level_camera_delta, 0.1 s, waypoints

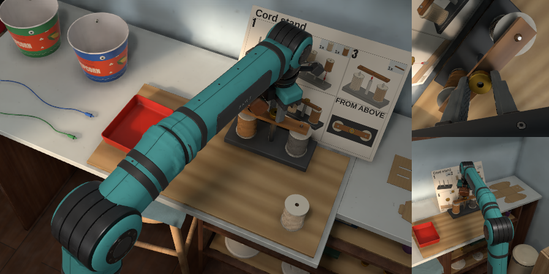R 182 979 818, 0 100 0, 46 0 -89, 28. Camera 1123, 1 80 60, 100 -1 0

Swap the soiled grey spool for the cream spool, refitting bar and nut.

R500500500499479500472
